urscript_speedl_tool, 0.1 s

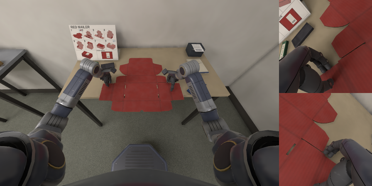R 215 535 441, -1 99 -14, 0 14 99, 74, tips 15 2 125, 23 91 125, 6 91 125, -10 40 66, -21 39 60. L -223 540 459, 0 99 -14, 0 -14 -99, 20, tips 15 -29 124, 24 -64 125, 6 -64 125, -10 -40 66, -21 -39 59. Base. Head 0 55. Camera 1318, 0 82 57, 100 0 0

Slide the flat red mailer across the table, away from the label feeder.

speedl(in_tool([-0.027, 0.057, -0.091, 0.15, 0.45, 0.14]), a=5) # right
rq_move(61) # right
set_thumb([0.000, 0.000, 0.000]) # right
set_index([0.011, 0.011, -0.001]) # right
set_middle([0.000, 0.000, 0.000]) # right
set_ring([0.000, 0.000, 0.000]) # right
set_little([0.000, 0.000, 0.000]) # right
speedl(in_tool([0.132, 0.125, -0.036, 0.08, -0.02, 0.16]), a=5) # left
rq_move(202) # left
set_thumb([0.000, 0.000, 0.000]) # left
set_index([0.000, 0.000, 0.000]) # left
set_middle([0.000, 0.000, 0.000]) # left
set_ring([0.000, 0.000, 0.000]) # left
set_little([0.000, 0.000, 0.000]) # left
set_base([0.000, 0.000, 0.00])
set_head([0.00, 0.00])
